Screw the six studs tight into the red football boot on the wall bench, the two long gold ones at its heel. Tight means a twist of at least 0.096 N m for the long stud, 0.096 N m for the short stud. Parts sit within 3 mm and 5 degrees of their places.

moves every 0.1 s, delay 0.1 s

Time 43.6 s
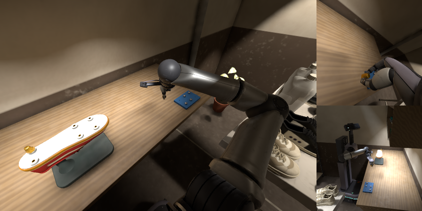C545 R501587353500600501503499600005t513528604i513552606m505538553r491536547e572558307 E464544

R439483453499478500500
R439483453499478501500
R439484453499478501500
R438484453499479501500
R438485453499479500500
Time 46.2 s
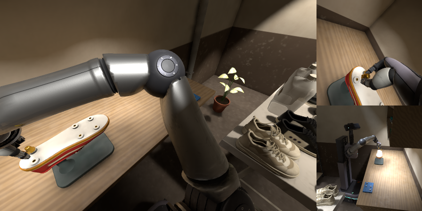C545 R408578284500600500409500542005t512527605i513552606m505538553r491536547e500531302 E464544

hold
Rt502512496i502488496
hold
hold
R501499500
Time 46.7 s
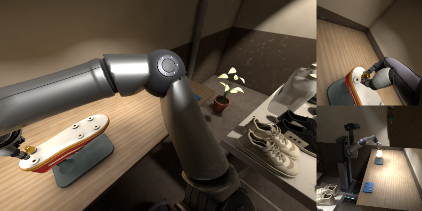C545 R408578284500600500409500542005t512528605i513552606m505538553r491536547e500530302 E464544

hold
hold
hold
hold
R500507499
R500514498
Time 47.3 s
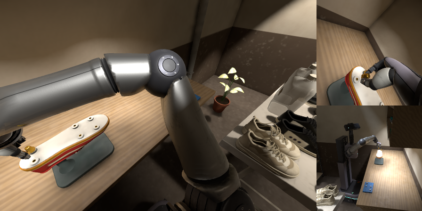C545 R408578284499600500409500542005t513527605i513552606m505538553r491536547e500530302 E464544

R501518498
R500517498
R500513499
R500509499
R500506499
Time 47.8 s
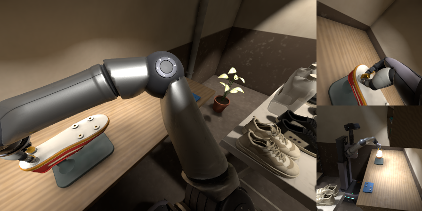C545 R408584284500600500409500542005t513527605i513552606m505538553r491536547e500532303 E464544

R500504499500504499500
R500502499500522499500
R500501500500544499500
R500501499500562500500
R500500499501567500500
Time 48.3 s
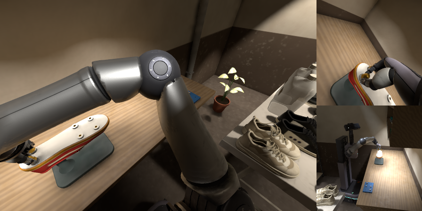C545 R408585284501600499428501570005t513527605i513552606m505538553r491536547e495528296 E464544

R500500499501552501500
R500500499501532500500
R501500500501514500500
hold
hold
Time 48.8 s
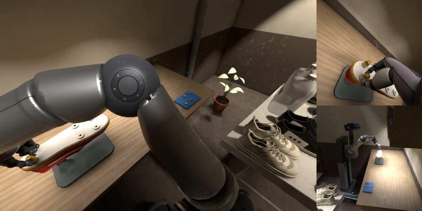C545 R408585284500600500466500594005t512527605i513552606m505538553r491536547e487527286 E464544

hold
R499499500t502509497i501491497
Rt500503499i500497499
R498499500t500499500i500501500
Rt500498500i500503500
R498499500t500497500i500504500
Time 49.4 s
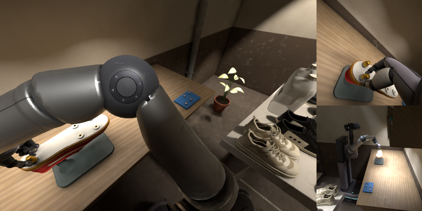C545 R408585284500600500467500594007t512525605i513553606m505538553r491536547e487527286 E464544

R496499498t501497500i500504500
R485499494500499500500
R478499488500497500500
R493500485500496500500m500499504r500499504
R517500488500496500500m500498506
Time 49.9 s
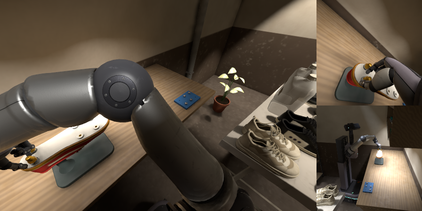C545 R404584282500600500465500594013t513522605i513557606m505538553r491536547e483529284 E464544

R535500505500496500500m500498506r501499504
R535499523500496501500m500500502r501499504
R510500528500496500500m500500502r500499504
R484499520500496500500i499494499m500500503
R466500497500496500500i500498500r500500502
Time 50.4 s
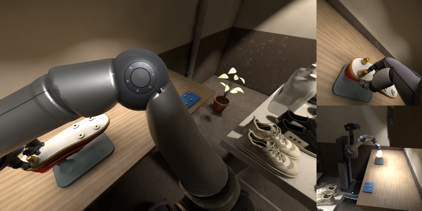C545 R411584286500600500460500592012t513522605i513558606m505536559r492534554e490526290 E464544

R466500476500495499500i500499500
R491500471500495500500t505504500m500501502
R516501479500495500500t506507499
R533501504500496500500t502503500
R533499524500496501500t500501500
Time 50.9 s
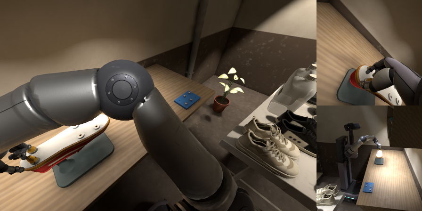C545 R407585281501600500455500589012t513522605i513556606m505537562r492534555e490527288 E464544

R508499528500496500500
R482499518500495500500i499495499
R466500493500495500500
R468501473
R493501470500496500500t506503500
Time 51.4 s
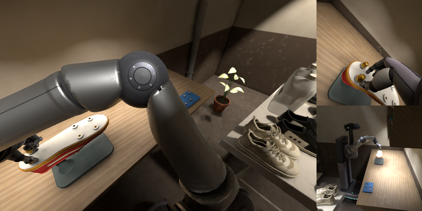C545 R406584286500600500449500586016t505517605i512556605m505537562r492534555e488529290 E464544

R517502481500496500500t508506499i500501500
R533500507500495500500t502502499i500501500
R532498527500495501500
R506499529500496500500
R481500516500496500500i500495499
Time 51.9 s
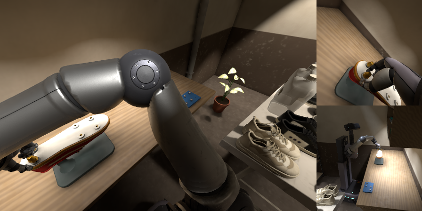C545 R412585285500600500444500583013t513523604i513559606m505537563r492534555e495527295 E464544

R467500490500496499500i500498500
R471501470501495499500i500499500
R496501469500495500500
R518503482500495500500t507505500e516490500
R531500509500496500500t502502500i500501500
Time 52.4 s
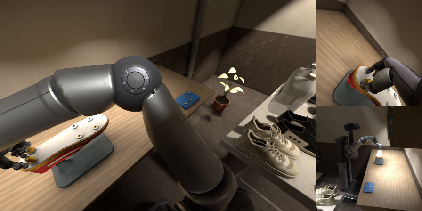C545 R405585281501600500439500579012t512521604i513556605m505537563r492534555e490528292 E464544

R529498529500496501500
R503499529500496500500
R479500514500496500500i499495499
R468500488500496499500
R474501468500496499500t500499500i500499500
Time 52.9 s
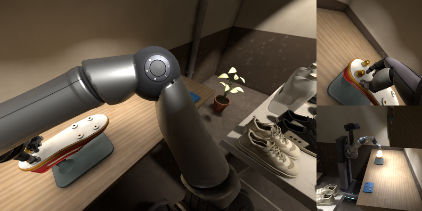C545 R408584287500600500435500576012t512522604i513557605m505537563r492534555e493528295 E464544

R498500468500495501500t504503500
R519503484500495500500t507504500
R531500513500495500500t502502500
R526498532500495500500
R500499529500496500500t499500500
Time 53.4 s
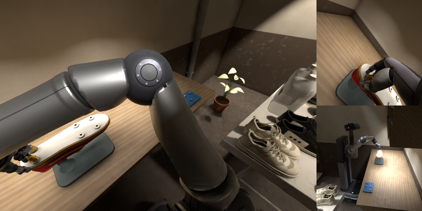C545 R410584282500600500430500572014t513522604i514561606m505537563r492534555e497527297 E464544

R478500512500496500500i499495499
R469500484500496500500
R477501466500496500500
R500501468500495500500t504502500i500504501
R522502487500495500500t507505500
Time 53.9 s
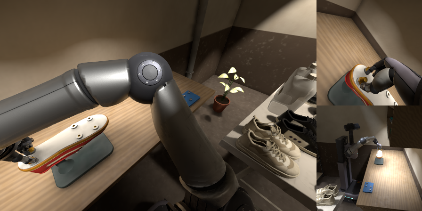C545 R404584282500600500426500568014t510520604i513555605m505537563r492534555e491529295 E464544

R530500516500495500500t502502500
R522498534
R497500529500496499500
R476500510500496500500i499494499
R471500482500495500500i500498499
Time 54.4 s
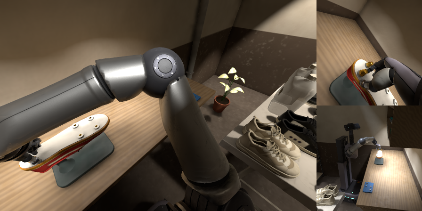C545 R410584287500600500423500563012t513523604i513558606m505537563r492534555e497530300 E464544

R479500464500495500500
R496500476500495500500i500505501
R509501499500496500500t506505500
R515500513t502502500
Rt500501500
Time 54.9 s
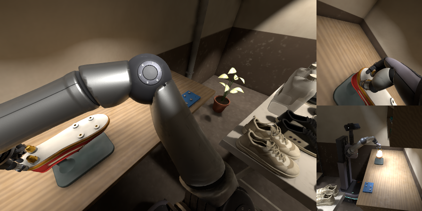C545 R407584282500600500419500558012t513522605i513557606m505537563r492534555e496530300 E464544

R506500506
Rt499500500
hold
hold
R492499486500499500500
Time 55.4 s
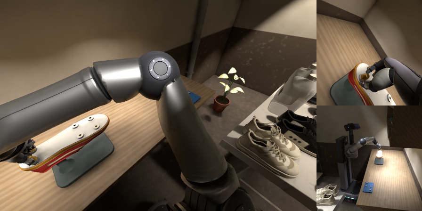C545 R408585284500600500418500558012t512523605i513557606m505537563r492534555e497530301 E464544

R487499476501497500500
R500499480501496500500
R518499497501496500500
R524499522500496500500
R515499538499496500500
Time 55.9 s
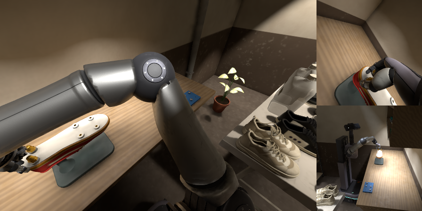C545 R409584280500600501416500555012t512523605i513557606m505537563r492534555e499530301 E464544

R492501529500496499500i499498499
R475501507500496500500i499494499
R474501478500496500500
R485500461500496500500i499500500
R507501470500496500500t504501500i500504501
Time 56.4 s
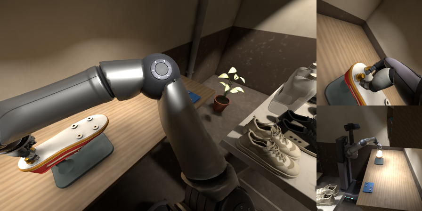C545 R405584285500600500414500550014t506519604i513554605m505537563r492534555e495532301 E464544

R524501492500496500500t508505500i500502500
R526500522500496500500t503502500
R514499538500496500500t501501500
R491500528500496500500t499500500i499498500
R474500505500496500500i499494499
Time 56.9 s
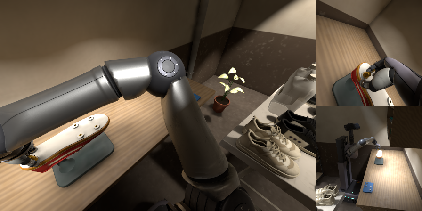C545 R411584286500600500411500545013t513523605i513559606m505537563r492534555e502533306 E464544

R475500475500496500500i500498500
R488500459500496500500
R510501471500496500500t504502500
R526501494500496500500t508506500
R524500524500496500500t503502500
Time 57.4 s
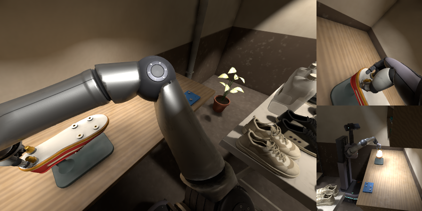C545 R407585280500600500408500540012t512521605i513556605m505537563r492534555e498533303 E464544

R510499539500496500500t501501500
R488500527500496499500t499500500
R474500503500496500500i499494499
R478500473500496500500
R492500459501496500500i500501500
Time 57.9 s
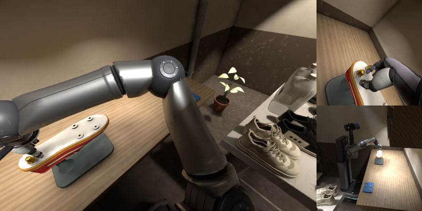C545 R407584286500600500406500535011t512522605i513555605m505537563r492534555e498536305 E464544

R513500472500496500500e507490496
R526501497500496500500t507506499i500501500
R521500527500496500500t503502499
R507499540500496500500t501500500
R485500526500496500500
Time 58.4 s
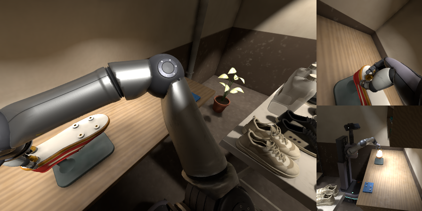C545 R411584283499600500404499529013t513523604i514561606m505537563r492534555e503535308 E464544

R474501501500496500500i499494499
R480500471500496500500i500498500
R495500459501496500500
R516500473500496500500i500501500
R527500500500496500500t506507499
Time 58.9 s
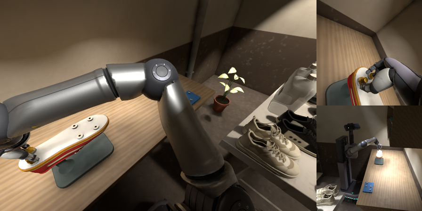C545 R406585280500600500403500524015t510519605i513556605m505537563r492534555e498535305 E464544

R519499528500496500500t502503500
R503499540500496500500t500501500
R483501524500496499500
R474502499500496499500i499495500
R482500470500496500500i500498500
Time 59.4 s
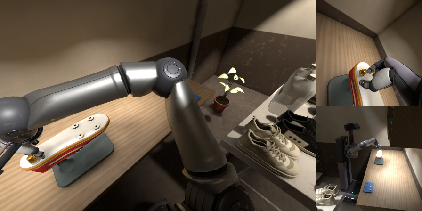C545 R409585288500600500402500519012t513523605i513557605m505537563r492534555e501539309 E464544

R499500458500496500500
R518500474500496501500
R526501501500496500500t507506500
R516500530500496500500t502502500
R500500540500496500500
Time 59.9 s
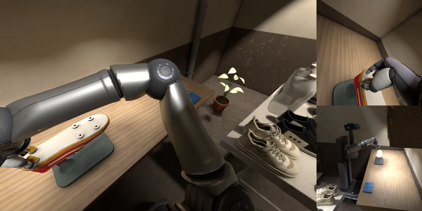C545 R410585281500600500401500514011t513522605i513556605m505537563r492534555e503538310 E464544

R481500523500496500500
R475501496500496499500
R485500469500496500500
R503499459501496500500
R520499476500496501500
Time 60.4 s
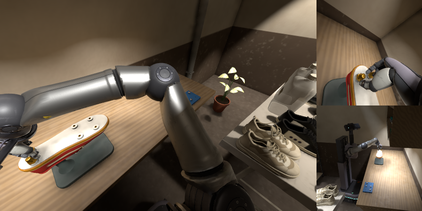C545 R406585284500600500400500508016t507518605i513556605m505537563r492534555e499540309 E464544

R526500503500496500500t507506499
R514500531500496500500t502502499
R496500540500496500500
R479501521500496499500t499499500
R475502494500496499500
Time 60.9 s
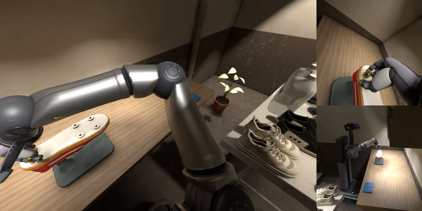C545 R410585287500600500400500502013t513523604i513559606m505537563r492534555e503543314 E464544

R488500467500496500500
R505499459501496500500
R512499479500496501500t504503500
R509500504500496500500t510506501
R503500519t503502500
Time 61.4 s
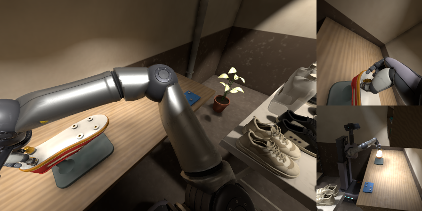C545 R408585279500600500400500497013t511521604i513556605m505537563r492534555e500542312 E464544

hold
R500500508500499500500t499500500
R500499501
hold
hold
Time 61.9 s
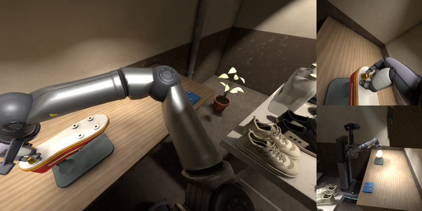C545 R408585284500600500400500495011t513522605i513556605m505537563r492534555e501543313 E464544

R500501499t500505500i500496500
R499502499t500506500i500495500
Rt500506500i500495500
Rt500501500i500494500
Rt501507498i501494498
R499501499500502500500t502518494i503484494m500500498r500500498
R499500499500515500500t503528488i505476488m500500497e500485491
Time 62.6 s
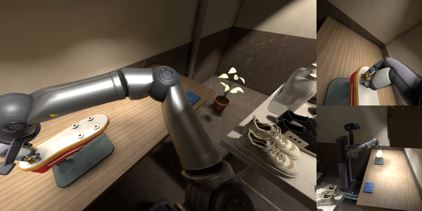C545 R408585284500600500400500495006t513526605i513551606m505537563r492534555e501543313 E464544

R500500499500529500500t503529486i505475487r500500497
R499500499500541500500t503529486i505474487m500500497
R499500499500547500500t504529487r500500498
R499499500500550500500m500500497r500500498
R500499500501550500500t509528488i505475488r500500498
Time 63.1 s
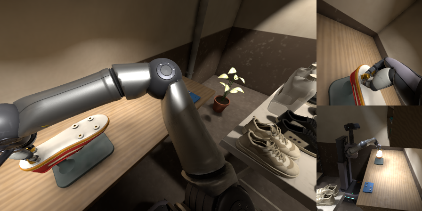C545 R408586284501600499406501535003t508528604i514550605m505537558r492534552e499533304 E464544

R500499500501548501500
R501499501501543501500t513528487m500500498r500500498
R501499500501536501500
R502499500500529500500t516529487i504477488m500500498r500501498
R502499500500522500500
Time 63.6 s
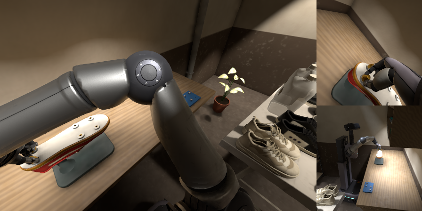C545 R408586284500600500441500581002t503528603i514548605m505537556r492534549e491528292 E464544

R502499500500517500500t519529487i504478489m500500498
R502499500500513500500
R502499500500510500500t520529487m500501498r500501499
R502499500500507500500t521529486
hold
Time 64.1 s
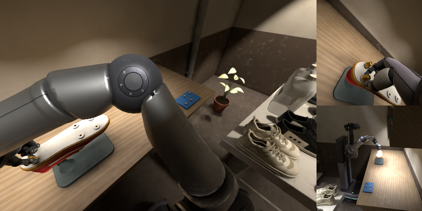C545 R408586284499600500459500591002t503528603i514548604m505538553r492535548e488527289 E464544

Rt522530486i503479490
hold
hold
R501498499t512516495i500488495
Rt499500500i499500500
R501497499t499498500i499501500
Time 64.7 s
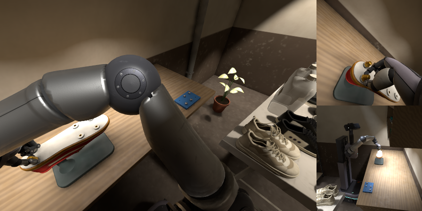C545 R408586284499600500461499592002t503528603i515548605m505538553r492536547e488527288 E464544

R502496500t501497500i500502500
R502493499t502496500i500503500
R501488499t504491500i500507499m500499502r500499502
R503478501500502499500t506492501i499510500m500499505r500499504
R507469505500505499500t507495501i498508500r500498505
